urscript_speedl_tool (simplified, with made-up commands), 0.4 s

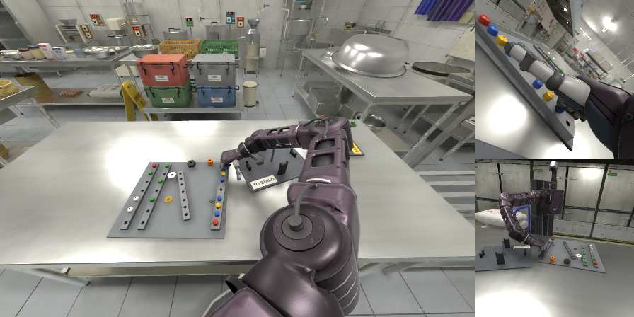R -57 514 451, -33 94 -7, -92 -33 -22, 2, tips 103 20 37, 17 34 55, 5 35 53, -8 32 49, -16 33 46. Base. Head -52 44. Camera 536, 0 70 72, 100 0 0

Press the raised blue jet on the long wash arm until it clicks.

speedl(in_tool([0.000, -0.003, 0.006, 0.00, 0.00, 0.00]), a=5)
rq_move(249)
set_thumb([0.000, 0.000, 0.000])
set_index([0.000, 0.004, -0.004])
set_middle([0.000, 0.000, 0.000])
set_ring([0.000, 0.000, 0.000])
set_little([0.000, 0.000, 0.000])
set_base([0.000, 0.000, 0.000])
set_head([0.00, 0.00])
